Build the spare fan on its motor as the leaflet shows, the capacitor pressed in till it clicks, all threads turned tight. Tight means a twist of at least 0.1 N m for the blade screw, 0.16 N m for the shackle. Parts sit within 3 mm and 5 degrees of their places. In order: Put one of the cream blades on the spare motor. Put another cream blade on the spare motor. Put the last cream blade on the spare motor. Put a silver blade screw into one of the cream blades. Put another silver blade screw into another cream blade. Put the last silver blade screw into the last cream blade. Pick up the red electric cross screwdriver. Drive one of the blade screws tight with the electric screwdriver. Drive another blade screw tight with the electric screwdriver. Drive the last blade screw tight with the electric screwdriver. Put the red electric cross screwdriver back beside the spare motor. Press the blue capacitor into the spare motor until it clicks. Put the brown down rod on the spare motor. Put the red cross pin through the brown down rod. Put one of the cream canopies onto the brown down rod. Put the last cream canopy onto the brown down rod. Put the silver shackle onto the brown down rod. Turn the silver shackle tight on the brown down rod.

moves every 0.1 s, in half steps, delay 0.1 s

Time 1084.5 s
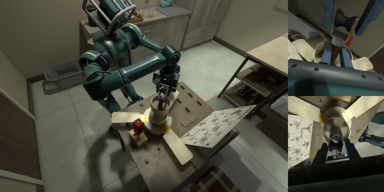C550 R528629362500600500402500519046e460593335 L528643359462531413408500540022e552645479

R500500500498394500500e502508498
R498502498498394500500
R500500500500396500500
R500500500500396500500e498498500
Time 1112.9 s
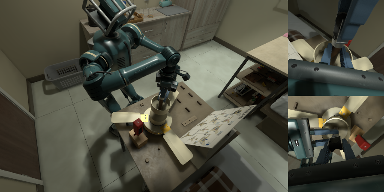C550 R528630362500600500477500403033e459592336 L527643359462531413409500540022e552645479

R500500500502558500500
R500500500502554500500
R500500500500532500500
hold
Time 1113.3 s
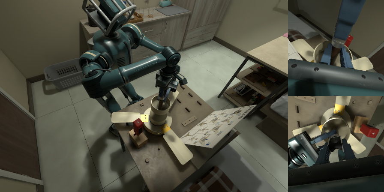C550 R528630362500600500445500416033e458590336 L527643359462531413408500540022e552645479

R500500500500502498500
hold
R500500500
hold
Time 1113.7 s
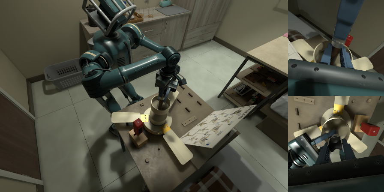C550 R528630362500600500443500418033e458590336 L527643359462531413409500540022e552645479

hold
hold
R502502500
hold
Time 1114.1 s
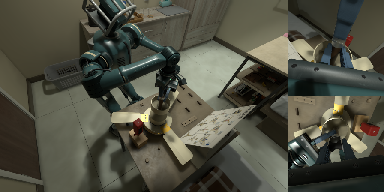C550 R528630362500600500443500418033e458590336 L527643359462531413409500540022e552645479

hold
R500502500500514500500
R500502500502526498500
R500502500502532498500
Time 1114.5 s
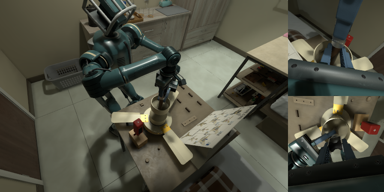C550 R528630362500600500436500423033e458590336 L527643359462531413409500540022e552645479

R500502500500530500500
R502502500500520500500
hold
hold
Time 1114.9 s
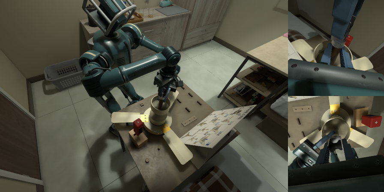C550 R528630362499600500426499433033e458589337 L527643359461531413409500541022e552645479

R500502500500508498500
R500502500500516498500
R500502500502518498500
R502502500502518500500
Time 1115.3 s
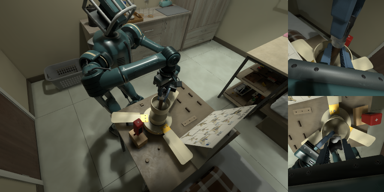C550 R528630362500600500420500439033e458589337 L527643359461531413409500541022e552645479

R502502500500512500500
hold
hold
R500502500500502498517
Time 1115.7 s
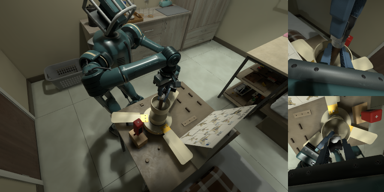C550 R528630362499600500418499443033e458589337 L527643359461531413409500541022e552646479

hold
hold
hold
R500496500
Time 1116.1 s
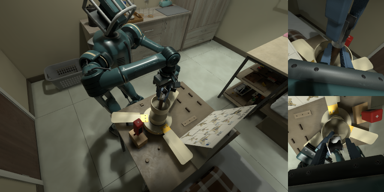C550 R528631362500600500417500444050e458589337 L528643359462531413408500540022e552645479

R500486500
R500474500 L500500500498500502500
R500456500
R498442500 L500500500498500502500
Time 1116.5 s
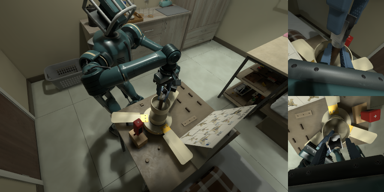C550 R528627362500600500417500444050e458588337 L528643359462530413408500540022e552646480

R498436502500498502500e504472520 L500500498498500502500
R500438502e506470523
R500452500e502470522
R500466500e495472519
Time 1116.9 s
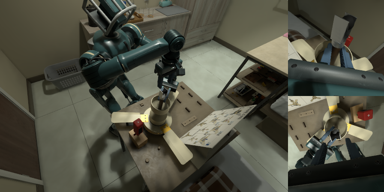C550 R528613362499600500418499443050e459582341 L528643359461530413408499540022e552646479

R500482500e496482511
Re499494504
hold
hold
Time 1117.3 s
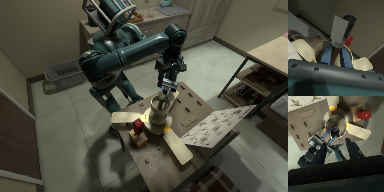C550 R528610362499600499418499443050e459578344 L528643359461530413408499540022e552646479

L498500500498500502518
hold
L500500500
hold
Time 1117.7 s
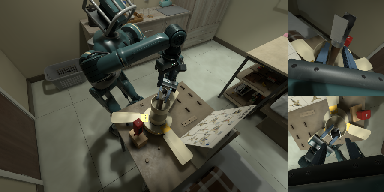C550 R528610362499600499418499443050e459578344 L527643359461529413408499540039e552646480

L502500502
L507496515
L514490530
L524480550
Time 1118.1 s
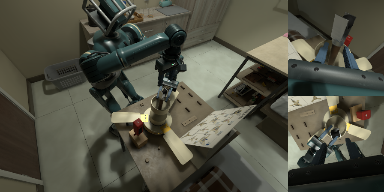C550 R528610362499600500418499443050e459578344 L528642361461529412408498540040e552646481

L529472568
L533462575
L532456573
L525460558
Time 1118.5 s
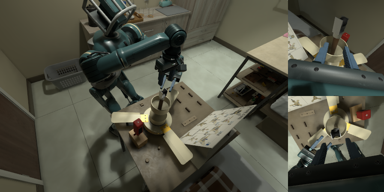C550 R528610362499600500418499443050e459578344 L535635376462529412408499540040e556645493

L518470539
L508484521
hold
L500500500
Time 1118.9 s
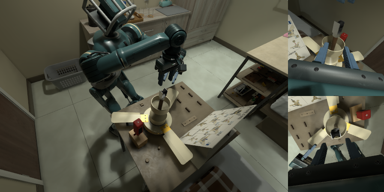C550 R528610362499600500418499443050e459578344 L538630383461529412408499540040e557643501

hold
hold
hold
hold
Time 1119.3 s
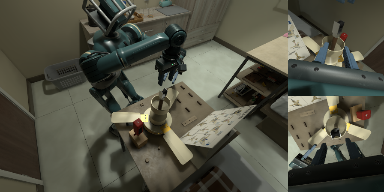C550 R528610362499600499418499443050e459578344 L538630383461529412408499540040e557643501

hold
hold
hold
hold
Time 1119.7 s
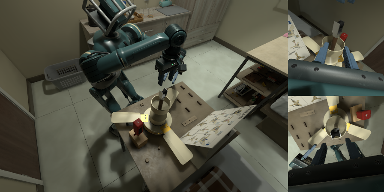C550 R528610362499600499418499443050e459578344 L538630383461529412408499540040e557643501

hold
hold
hold
hold
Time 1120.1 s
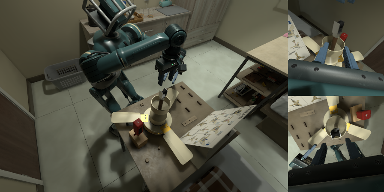C550 R528610362499600499418499443050e459578344 L538630383461529412408499540040e557643501

hold
hold
hold
hold
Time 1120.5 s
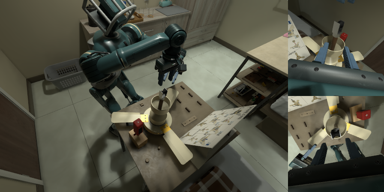C550 R528610362499600499418499443050e459578344 L538630383461529412408499540040e557643501

done
